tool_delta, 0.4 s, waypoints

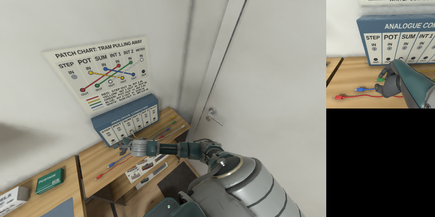R -249 640 275, -53 81 -23, -29 8 95, 9, tips 15 30 124, 16 64 125, 7 44 74, -10 41 66, -22 39 59. Base. Camera 735, 0 71 70, 100 0 0

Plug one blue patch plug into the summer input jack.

R515474532512493468501t500500500i499501500m500500500r500500499l500500500 B500500500
